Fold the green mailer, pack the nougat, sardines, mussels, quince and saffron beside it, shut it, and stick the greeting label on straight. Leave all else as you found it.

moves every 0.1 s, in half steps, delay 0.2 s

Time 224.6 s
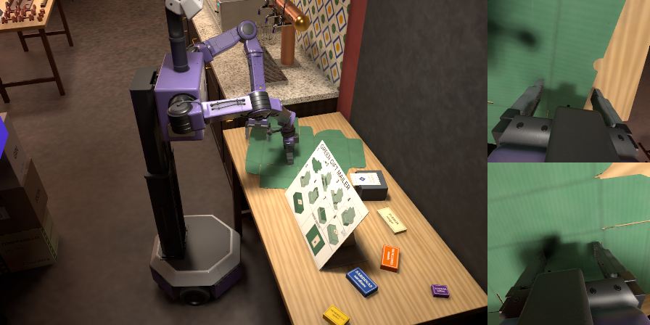C539 R548821656514599498490500400094e508713601 L508819692497600501401497510094e497697740

L528456496496500474500
L534440499496500474500
L546434497498500476500
L564442495
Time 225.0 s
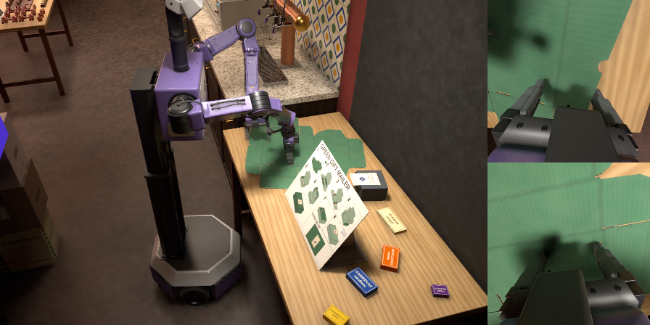C539 R548821656514599498490500400094e508713601 L510816691515599498402515510094e496694742

L580454493500500492500e490468490
L594474494
L598492494
L588508493
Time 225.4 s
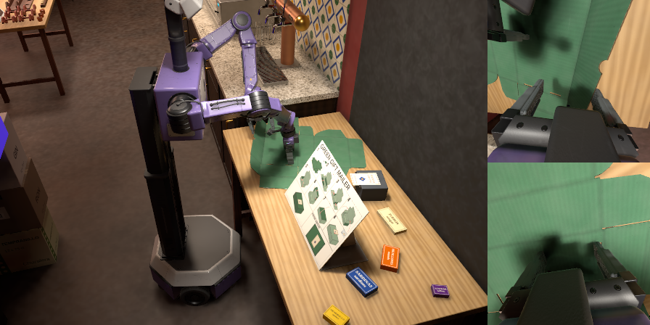C539 R548820656515599498490500400094e508713601 L518805691525597498404525510094e492687743

L576516495
L562522495
L550526499
L534520501
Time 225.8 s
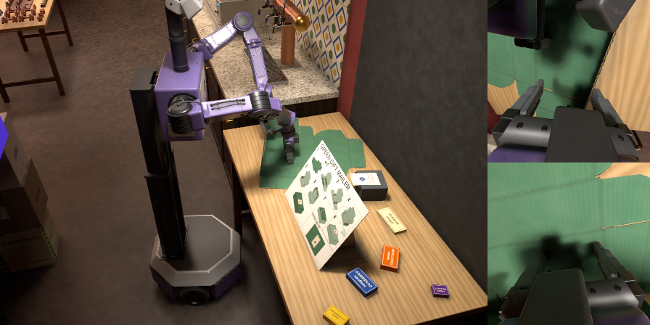C539 R548821656514599498490500400094e508713601 L532804689525597497404525510094e494687739

hold
hold
L508504502
hold
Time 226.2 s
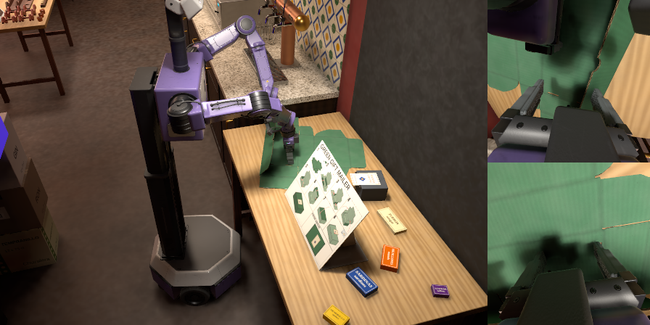C539 R548821656514599498490500400094e508713601 L537807688525597497404525510094e497690737

L504502504500500500483
L478492512500502500500e486492520
L450482521e471480538
L423486541e459480555
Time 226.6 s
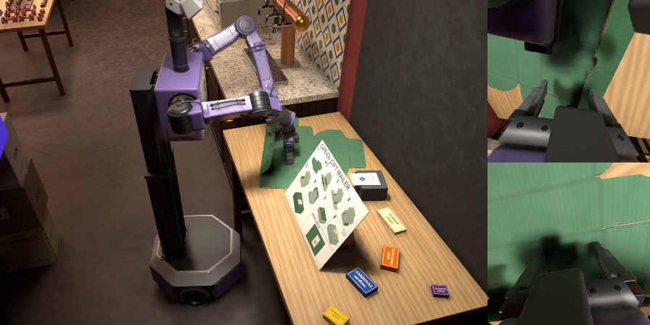C539 R548820656514599499490500400094e508713601 L537807689525597497404525510077e497690737

L421498557500502500500e453490563
L445516575
L475528586
L497536592
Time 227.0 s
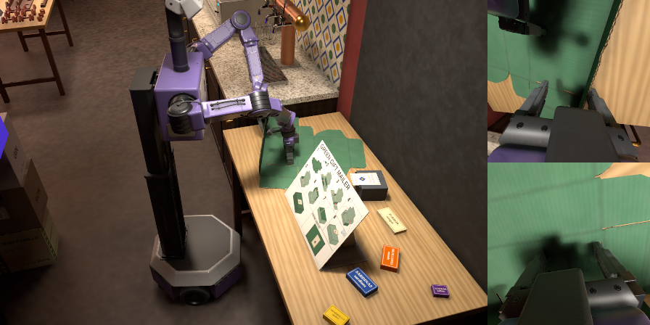C539 R548821656514599498490500400094e508713601 L524805696526597497404526511077e490687745

L503538594
L506540596
L509536590500498502500
L539520567498486504500e500502502
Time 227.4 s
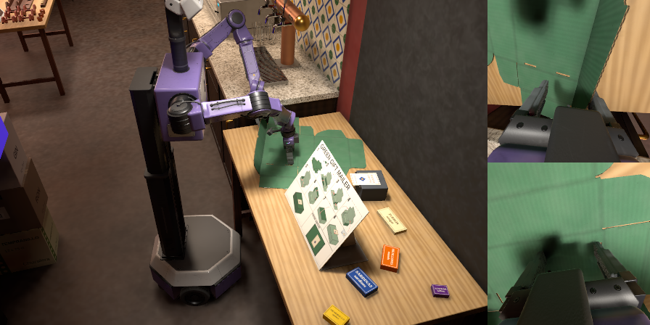C539 R548821656514599498490500400094e508713601 L522810712526597497404526511077e483690755

L571502539496472508500e529488466
L592492505494462512500e549486445
L592492481494458512500e551500445
L575496455492458512500e549510447
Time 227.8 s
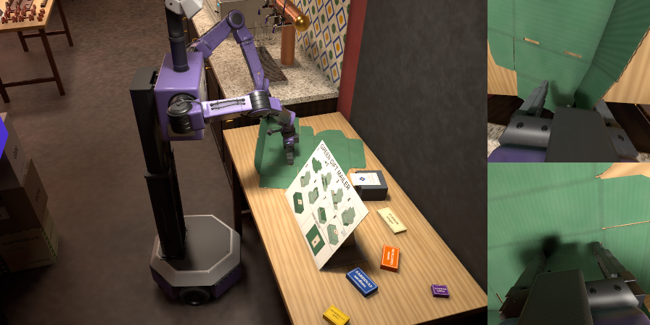C539 R548821656514599498490500400094e508713601 L529813723523597497403523501077e482690757

L553500437492458512500e547512445
L521504420494458512500e545504437
L491508416496458512500
L461514425496458512500
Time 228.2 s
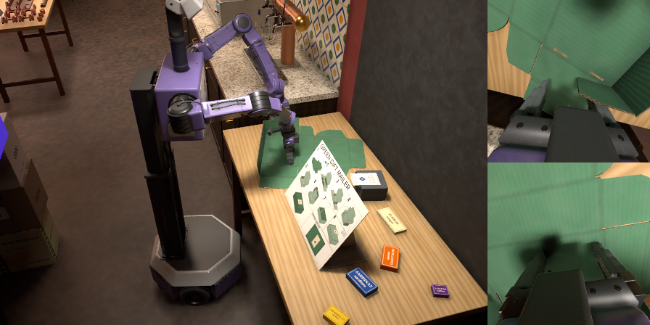C539 R548821656514599498490500400094e508713601 L541812715516599498404515475077e491691747

L443520445496458512500
L442522469496458512500
L450520487498460512500
L468514497498472508500
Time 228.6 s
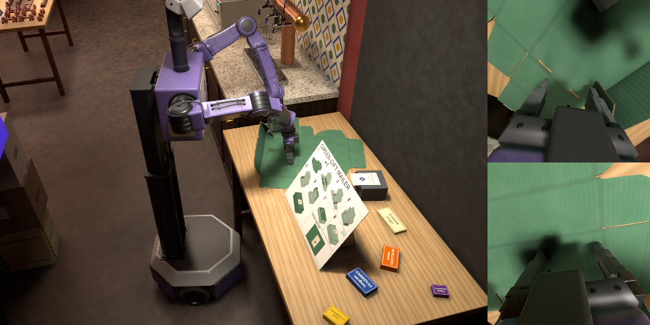C539 R548821656514599498490500400094e508713601 L534814702510600499413508451077e497689735

L488508498500484504500
L524500486498484504500
L556496475498474504500e512524496
L580492471498462502500e514530494
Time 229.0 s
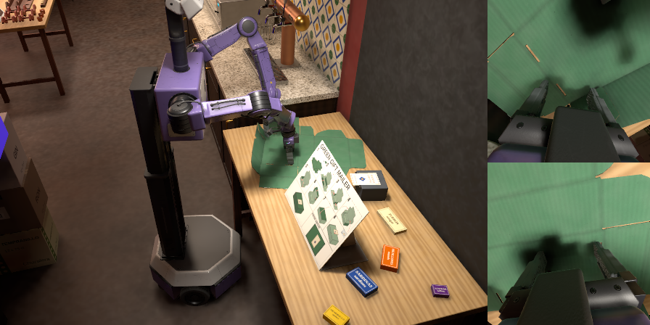C539 R548821656514599498490500400094e508713601 L529816701506600500422504437077e498688731

L584492477498458502500
L576492495494460500500
L570492513490460496500
L561494533488462494500
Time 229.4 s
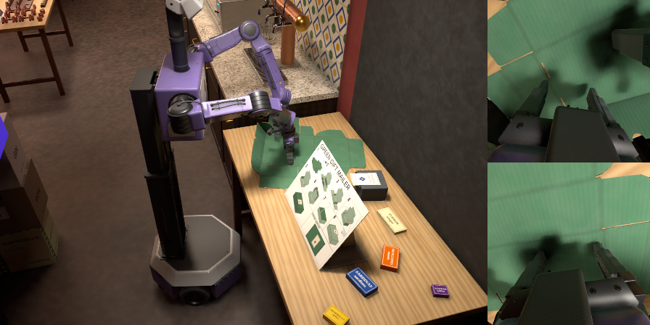C539 R548821656514599498490500400094e508713601 L542815697504600500438502421077e500692730

L557494543486462492500
L555496551484462492500
L555496553484462490500
L555498553484462492500
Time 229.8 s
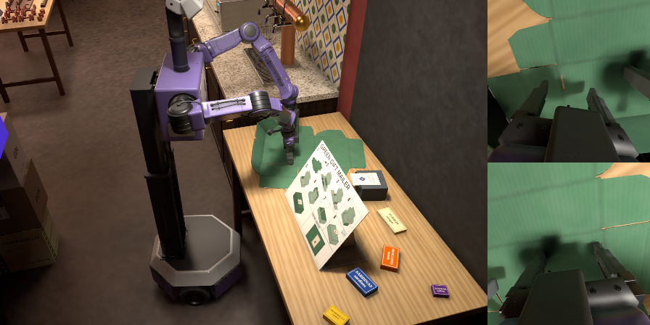C539 R548821656514599498490500400094e508713601 L552813702508599494458498409077e500696733

L559500553486464492500
L571516549488468492500
L577530543492476494500
L558530527494486496500
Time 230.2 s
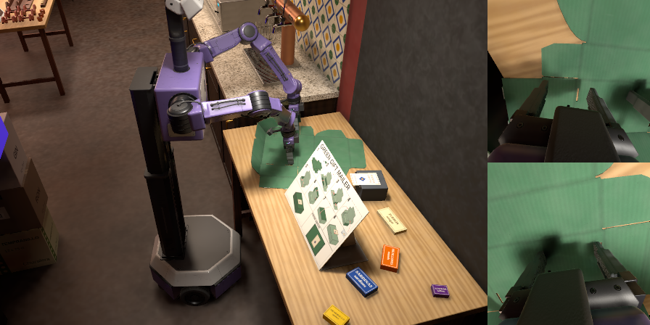C539 R548821656514599498490500400094e508713601 L562812711516598487480490402077e498699740

L532518513498494498500
hold
hold
hold
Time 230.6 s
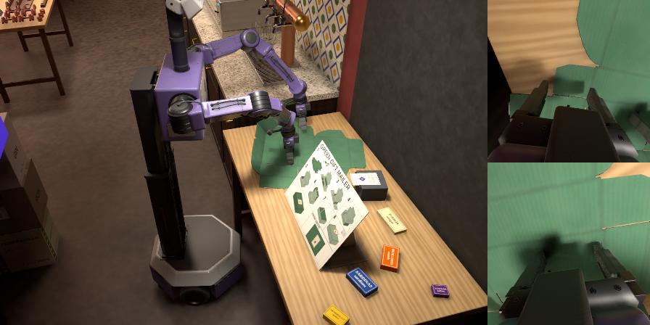C539 R548821656514599498490500400094e508713601 L570816716519597486489488401077e499708741

hold
Le496508510
Le492514518
L502504500e486526530
Le483534534
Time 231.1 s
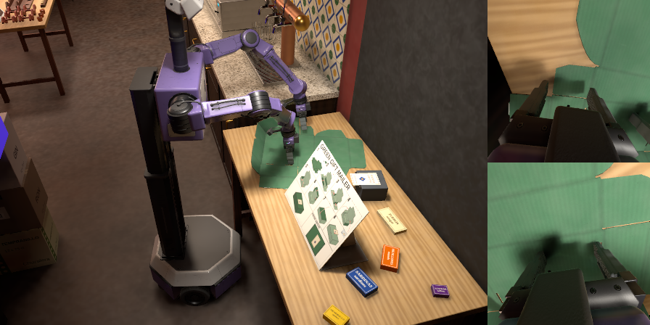C539 R548821656514599498490500400094e508713601 L570816716520597486488488401077e499708741

Le481540536
Re500512502 Le479544534
Le477548532
Le478542528
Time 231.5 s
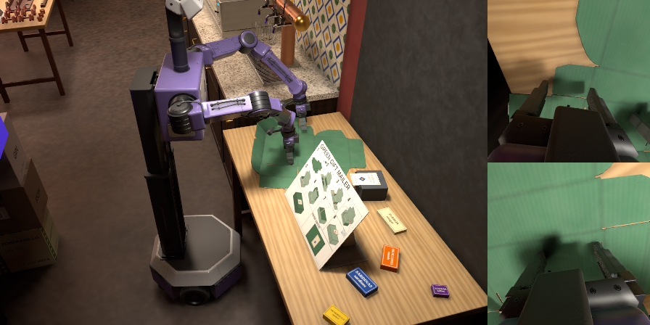C539 R548821656514599498490500400094e508713601 L570816716519597486488488401077e497713746

hold
hold
hold
hold
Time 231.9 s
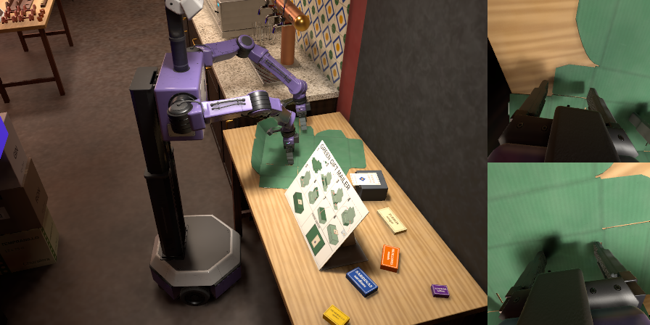C539 R548821656514599498490500400094e508713601 L570816716520597486488488401077e493720751

L508512498
L510522496500502500500
L510526494
L508522494
L504512488
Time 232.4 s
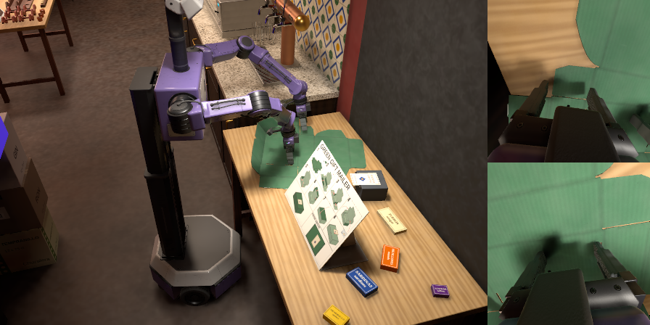C539 R548821656514599498490500400094e508713601 L571817715520597486488488401077e494721750

L502508484502500500500
L500508484
L502508486504500500500
L502514490508500500500
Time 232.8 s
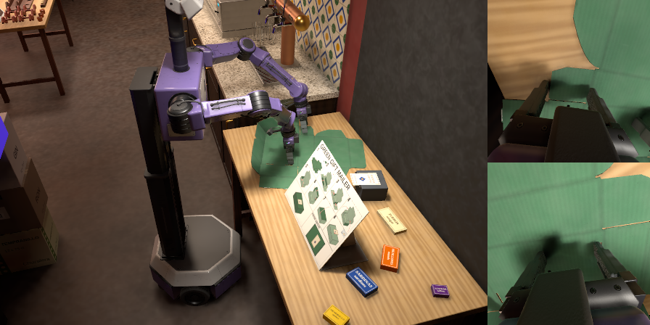C539 R548821656514599498490500400094e508713601 L571820714520597486488489401077e495722748

L502520490514500500500e512504480
L502520490514500500500
L502516490512502498495
L500512490518502498500
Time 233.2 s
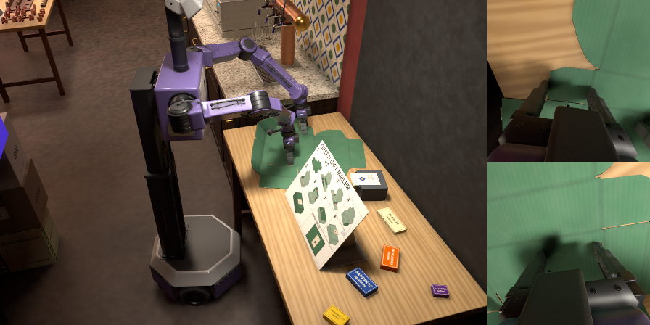C539 R548821656514599498490500400094e508713601 L571821713520598493488495401078e497721746

L500508488530502497500
L500504486538502497500
L500502484542502497506
L500502484542502497500
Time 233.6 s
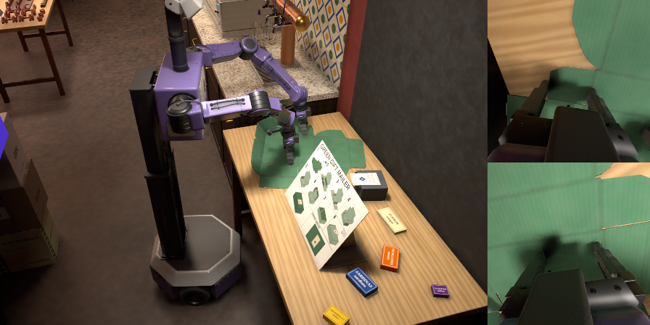C539 R548820656515599498490500400094e508713601 L571820713522597505488507401077e499719742

L500502482544502497500e527496430
L500502482544502497500
L500500482540502497500
L500494488524504498500
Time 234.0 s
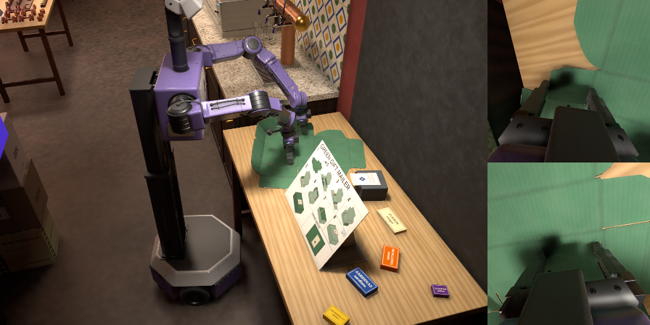C539 R548821656515599498490500401094e508713601 L571817712525592531490534407076e504714731

L502488494504504502500
L502494500482504506500
L504500504466500505520
L504512508458500507500
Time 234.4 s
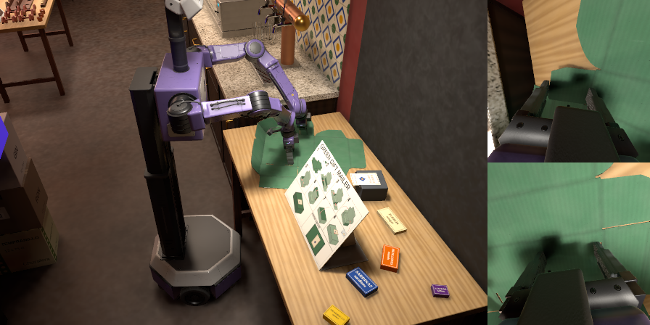C539 R548821656514599498490500401094e508713601 L571814711527584547490551415073e506713723

L504516508454500505500e473514576
L504520508454500505500
L502522506454500505500
L506524504454500505500
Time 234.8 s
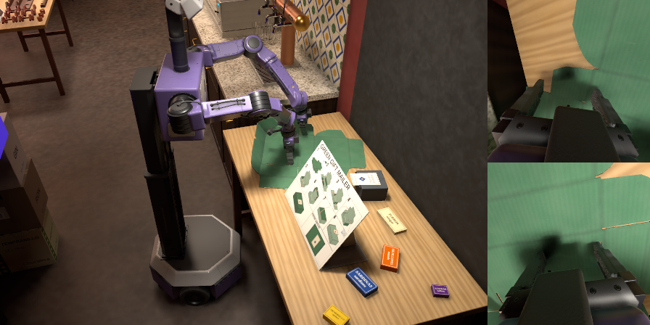C539 R548821656514599498490500401094e508713601 L571815712524593527488530406093e503713734

L506526502456500505500
L506516496464500505500
L504500486470500504500
L502474478472500504500
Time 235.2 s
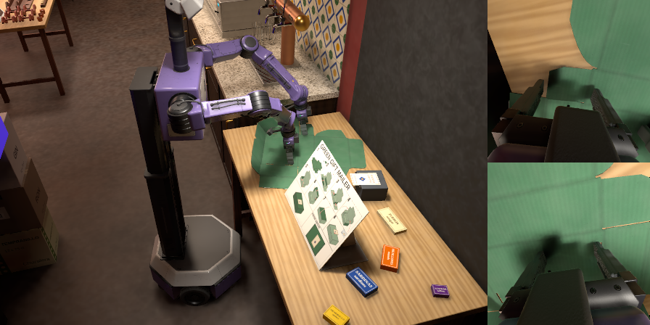C539 R548821656514599498490500401094e508713601 L571818712521598500487503401093e498718744

L502454476474500504500
L501438468474500504500e480492530
L499434454476502504500
L497442436
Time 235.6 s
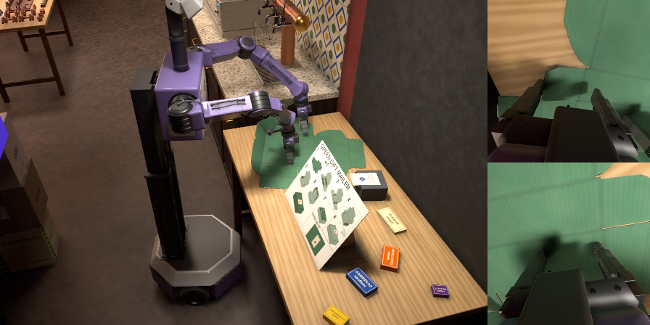C539 R548821656514599498490500401094e508713601 L571815710519597483488485402094e495720748

L495456424490500502500
L491478414
L487498414498500502500
L487516416e523500466
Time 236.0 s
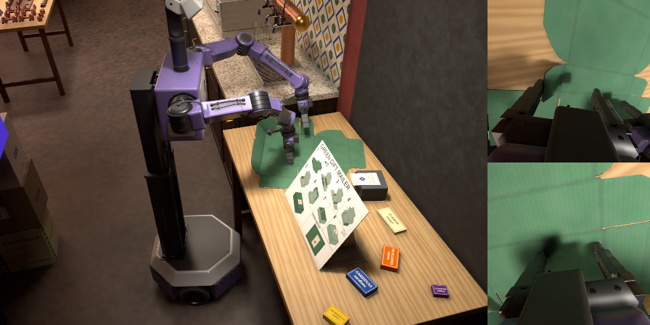C539 R548821656514599498490500401094e508713601 L571804700518595473488475404094e494716750

L489528424e525510462
L493540434e523516462
L495548448e521520462
L499554462e516530468
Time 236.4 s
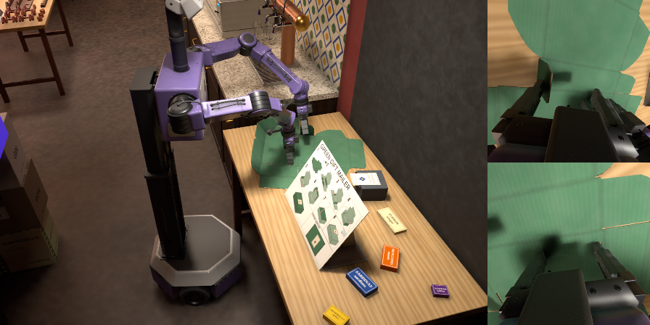C539 R548821656514599498490500401094e508713601 L568804686517595472488474404094e498715745

L500554474
L502540486
hold
hold
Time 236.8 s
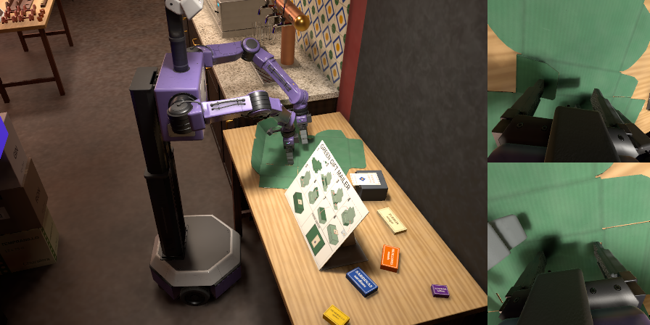C539 R548821656514599498490500401094e508713601 L567813678517595472488474404093e501720738

L502504500
hold
L502500502502500500500
L504478514508500500500
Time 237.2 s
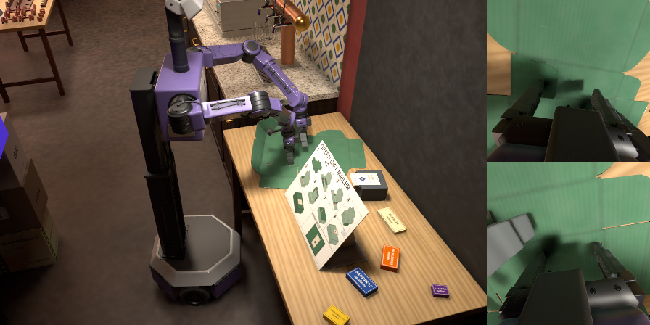C539 R548821656514599498490500401094e508713601 L567815677517594472488474404093e501721738

R498520500 L508456530516500498500
R498506500 L513454560524500496500
R498488500 L509472580528500498500e492462516
R498464500 L475502578530500502500e490470518
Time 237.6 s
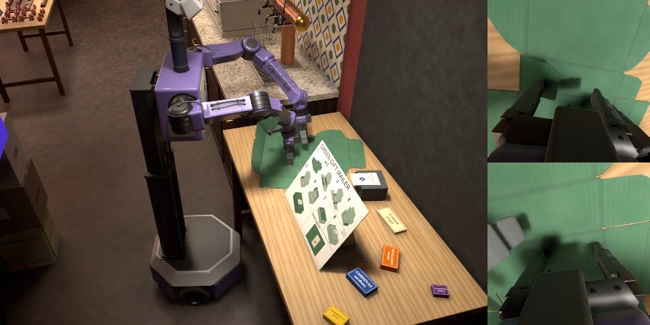C539 R548821656514599498490500401094e508713601 L567810680518596478487480403093e501717738

R494442498 L437522553526500506500e490474516
R468436479500502498500 L414542513520500508500e500486498
R439444457500504496478 L418552485514500508500e508502484
R419450441 L446552475
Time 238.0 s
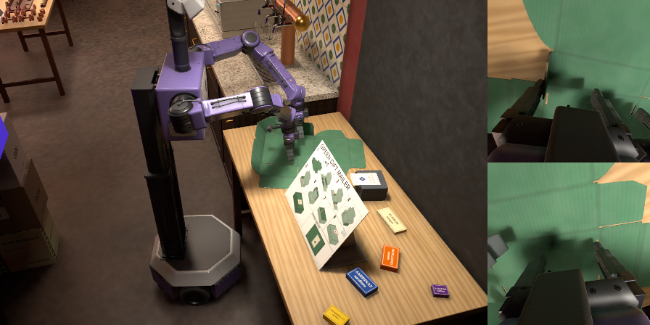C539 R548814656514599499491500400094e508708600 L562810692517598494488496401093e500711741

R413454437500504498460e477404462 L474544484
R411456439498504498478e470410470 L494532496
R405462444498504496478e466416481 L498524500
R397472452498502494500e460422503 L500516502
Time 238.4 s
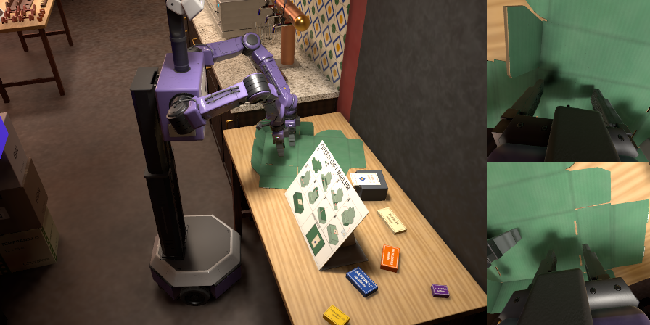C539 R534805646517599499489501401050e505692594 L553819689514599499488500401093e501712738

R391482460498502494489e458432523 L500514500
R386492470498500494500e455442541 L500518500
R388498476498500494490e455452551 L500522500
R392512476496500494500e467474553 L500524500
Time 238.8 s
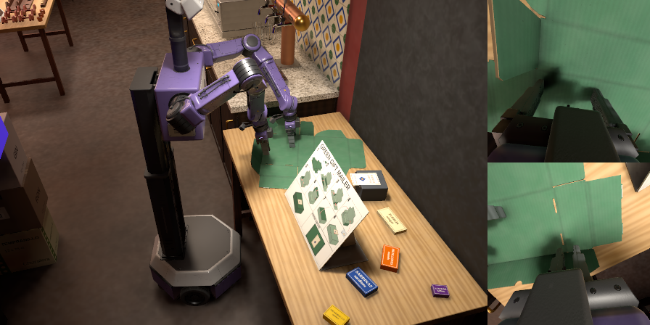C539 R516800638521598498487501401019e499677593 L553821689514599498488500401093e501713738

R402528476496500494491e500512530
R430560479498500496500e546570503
R460584485e572610479
R486570492e558594479
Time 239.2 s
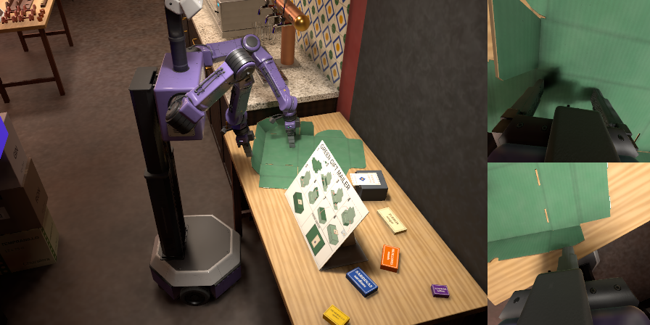C539 R496802634525597496488499401000e493672601 L553821689515599498488500401093e501714737

R496538496
hold
hold
hold
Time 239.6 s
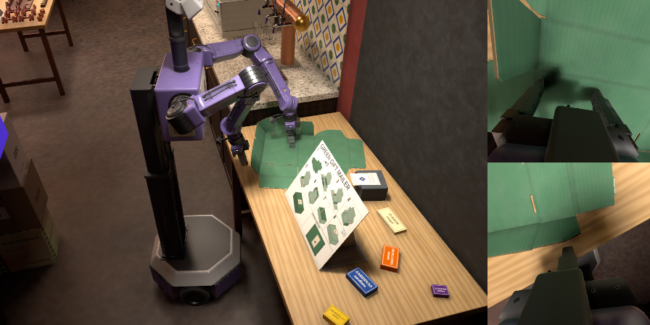C539 R493813633526597497487500401000e503687599 L553821689514599498488500401093e501714738

hold
hold
R508502500
R510502500
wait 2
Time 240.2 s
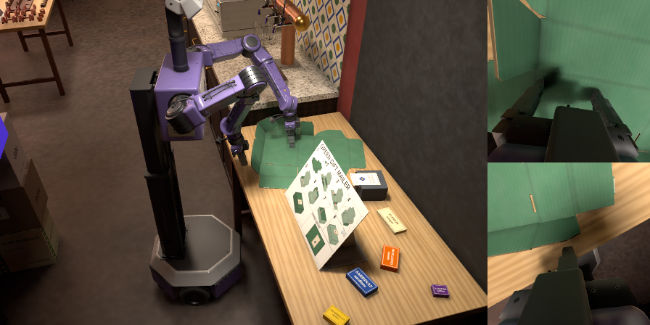C539 R493813633526597497488500401000e503687598 L553821689514599498488500401093e501714737

hold
R534508495500500502500
R562514489500500504500
R584518483502500506500
R588516483502500506500
